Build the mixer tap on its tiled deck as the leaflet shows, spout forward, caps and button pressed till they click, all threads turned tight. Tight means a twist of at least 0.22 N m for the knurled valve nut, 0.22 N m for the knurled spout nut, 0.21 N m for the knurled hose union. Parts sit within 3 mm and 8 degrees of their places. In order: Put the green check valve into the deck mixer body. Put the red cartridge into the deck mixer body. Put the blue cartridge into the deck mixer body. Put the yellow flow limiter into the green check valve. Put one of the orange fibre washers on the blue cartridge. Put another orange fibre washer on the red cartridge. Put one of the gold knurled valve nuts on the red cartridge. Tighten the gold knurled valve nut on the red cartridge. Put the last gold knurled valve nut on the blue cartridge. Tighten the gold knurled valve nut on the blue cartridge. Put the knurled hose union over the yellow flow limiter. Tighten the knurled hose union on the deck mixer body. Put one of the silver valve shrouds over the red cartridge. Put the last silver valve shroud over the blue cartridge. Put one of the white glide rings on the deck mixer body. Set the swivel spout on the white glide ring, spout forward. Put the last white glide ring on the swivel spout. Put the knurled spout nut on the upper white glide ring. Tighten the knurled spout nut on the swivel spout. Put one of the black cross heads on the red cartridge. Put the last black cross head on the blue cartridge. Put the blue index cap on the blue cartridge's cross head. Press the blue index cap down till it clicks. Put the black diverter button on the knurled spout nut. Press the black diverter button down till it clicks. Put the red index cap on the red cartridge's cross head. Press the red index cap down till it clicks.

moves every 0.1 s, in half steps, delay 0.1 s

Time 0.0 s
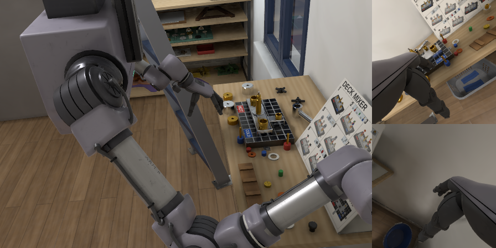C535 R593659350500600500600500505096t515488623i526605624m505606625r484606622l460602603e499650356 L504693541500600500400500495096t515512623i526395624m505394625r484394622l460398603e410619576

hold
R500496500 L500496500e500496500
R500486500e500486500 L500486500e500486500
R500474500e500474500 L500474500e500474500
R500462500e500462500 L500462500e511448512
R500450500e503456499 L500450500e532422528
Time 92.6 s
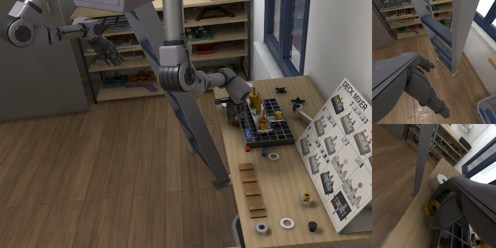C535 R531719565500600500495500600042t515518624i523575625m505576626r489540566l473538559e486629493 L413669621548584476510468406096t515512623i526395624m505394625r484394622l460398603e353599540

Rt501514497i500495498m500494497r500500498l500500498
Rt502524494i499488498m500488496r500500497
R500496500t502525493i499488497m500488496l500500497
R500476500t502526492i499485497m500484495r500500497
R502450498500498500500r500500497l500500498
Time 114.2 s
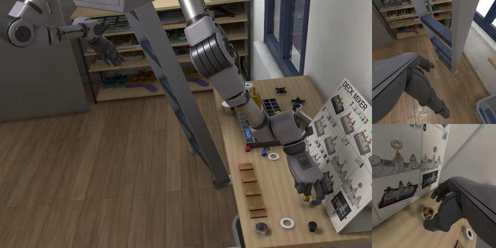C535 R578713446500600500543500410055t515512624i524581625m505582625r489540566l473537559e512602462 L413669621548584476510467406096t515512623i526395624m505394625r484394622l460398603e353599540

R496526502t500511500i499490500m500490500
Rt500511500i499489500m500489500
R500502498t500510500i499489500m500489500
Rt500509500i499494500m500495500
Rt500498500i500499500
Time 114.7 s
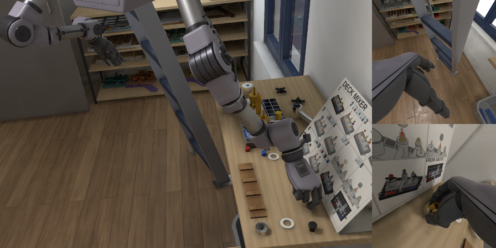C535 R577718446500600500543500410028t515525625i522568626m505568626r489540566l473537559e511609468 L413669621548584476510468406096t515512623i526395624m505394625r484394622l460398603e353599540

Rt501509497i500495498m500496498r500500499l500500499
Rt502520493i499489496m500491496r500500497l500500498
Rt503529490i499485496m500487495l500500497
R502498502500500502500t503527491i499486496r500500497
R503484512499494508500i499485496m500487495r500500497l500500498
R504472528499484516500l500500498
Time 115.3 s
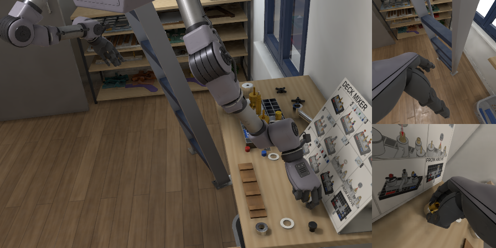C535 R577719447500600500543500410025t514527624i522566625m505567625r489540563l473537557e511609468 L413669621548584476510468406096t515512623i526395624m505394625r484394622l460398603e353599540

R504476552501466532500r500500497l500500498
R501488578502448548500
R498492593505438556500r500501497l500501498
R494492589507436556500
R491488583511434553500
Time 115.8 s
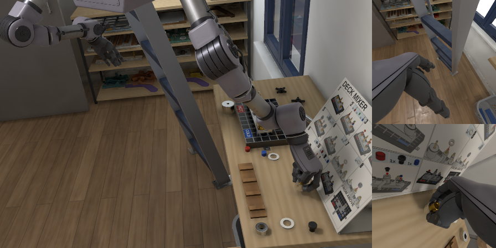C535 R575713464464593494571523434025t514526624i522566625m505566625r488541558l473538554e518605467 L413669621548584476510468406096t515512623i526395624m505394625r484394622l460398603e353599540

R489486583514432551500r500501498l500501498
R489482579518430547500
R488480575520430542500
R490478571522430540500
R490476571524428540500
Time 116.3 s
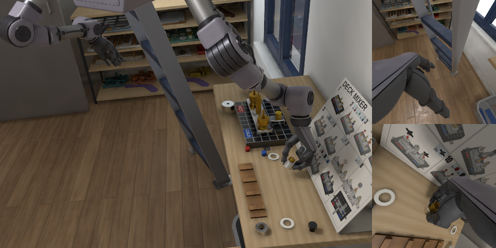C535 R571709482439576475580558483025t514526624i522566625m505566625r488542556l472539551e523605470 L413669621548584476510468406096t515512623i526395624m505394625r484394622l460398603e353599540

R492474567525428536500r500501500l500501499
R492472567529426534500
R495472563531428529500
R497472558532428527500
R499472556534426525500
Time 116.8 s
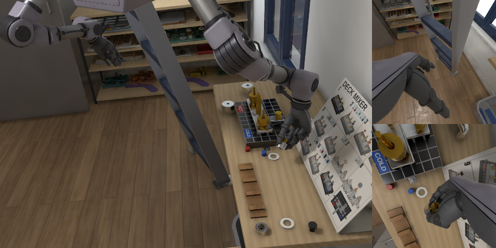C535 R569702499442565451548576543025t514527624i522566625m505566625r488543556l472540550e529607475 L413669621548584476510468406096t515512623i526395624m505394625r484394622l460398603e353599540

R501474558536426523500
R501474558538426519500
R503474556540428517500
R505476554541428515500
R507478558545428512500
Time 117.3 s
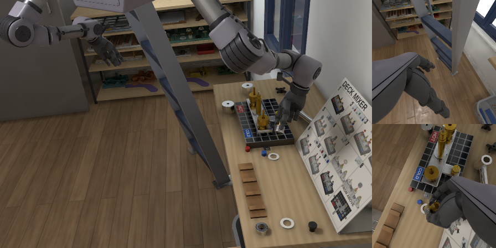C535 R570695515469576442484556581025t514527624i522566625m505566625r488543556l472540550e534608481 L413669621548584476510468406096t515512623i526395624m505394625r484394622l460398603e353599540

R507480558545430510500
R509480557547430508500
R511484557547432506500
R511488559549434504500
R513496563552434502500
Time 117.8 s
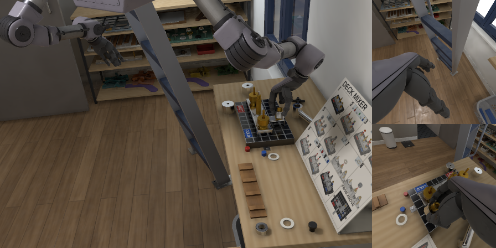C535 R572691530491593463435523572025t514526624i522566625m505566625r488543556l472540550e537610486 L413669621548584476510468406096t515512623i526395624m505394625r484394622l460398603e353599540

R513504561552438500500t505526491
R510520545538456499500
R506532528524474498500
R503524514510488499500
R500510504
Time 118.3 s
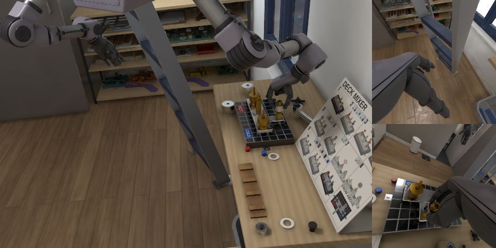C535 R575695545500600500408500539025t515526624i522566625m505566625r488543556l472540550e537617499 L413669621548584476510468406096t515512623i526395624m505394625r484394622l460398603e353599540

R500500500500500498500
hold
hold
R500504502
R500508504
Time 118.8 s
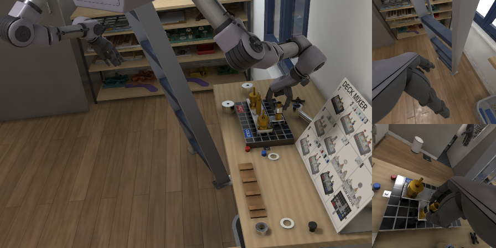C535 R575695545500600500408500538025t516526624i522566625m505566625r488543556l472540550e537617499 L413669621548584476510468406096t515512623i526395624m505394625r484394622l460398603e353599540

R500514504
R500516502500498500500
R500512498
hold
Rt502526491
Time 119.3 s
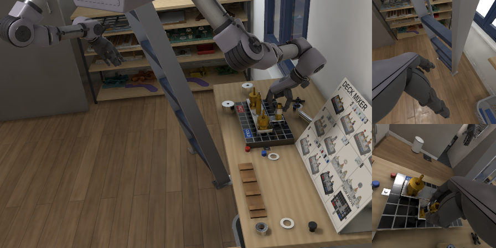C535 R575698546500600500407500538025t516526624i522566625m505566624r488543556l472540550e537618501 L413669621548584476510468406096t515512623i526395624m505394625r484394622l460398603e353598540

hold
hold
R498496498
R498486498
hold
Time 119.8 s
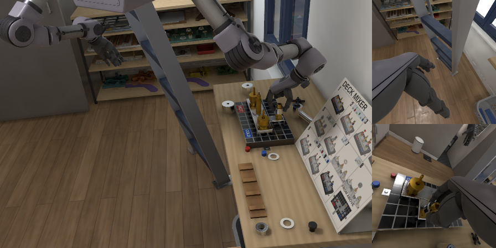C535 R575697546500600500407500538025t515526624i522566625m505566625r488543556l472540550e537618501 L413669621548584476510468406096t515512623i526395624m505394625r484394622l460398603e353599540

R502494500
R500498500
hold
hold
R500502502
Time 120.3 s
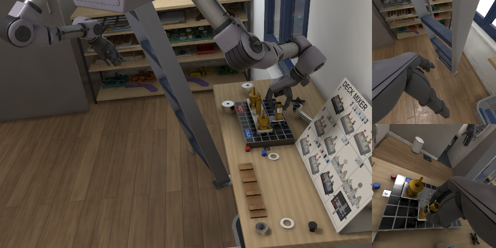C535 R575696546500600500407500538025t515526624i522566625m505566625r488543556l472540550e537617500 L413669621548584476510468406096t515512623i526395624m505394625r484394622l460398603e353599540

R498506502
R498514502
R498516500
R498512500
hold
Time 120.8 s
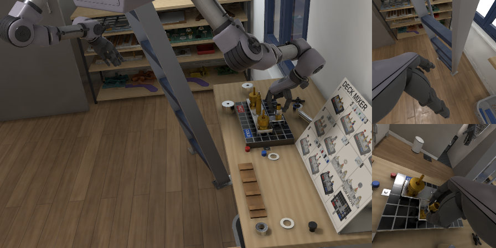C535 R574699546500600500407500538025t515526624i522566625m505566625r488543556l472540550e536618501 L413669621548584476510468406096t515512623i526395624m505394625r484394622l460398603e353599540

hold
hold
R502504500
R502508500
R500512500
R500512500500508500500
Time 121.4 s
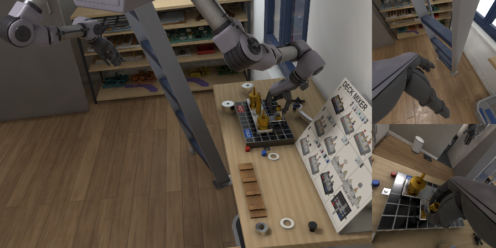C535 R575700546500600500407500538025t515526624i522566625m505566625r488543556l472540550e536619503 L413669621548584476510468406096t515512623i526395624m505394625r484394622l460398603e353599540

R500510500500548500500
R500504500500588500500
R498502500502612500500
R500502502502614500500
R500502502502612500500
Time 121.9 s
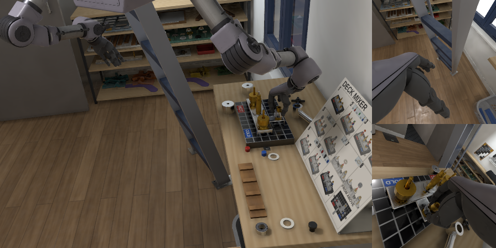C535 R575701546500600499457501590025t514526624i522566625m505566625r488543556l472540550e533612484 L413669621548584476509467406096t515512623i526395624m505394625r484394622l460398603e353599540

R500502500500606498500
R500502500502600498500
R500502500502590498500
R502502502502584498500
R502502502502584498500
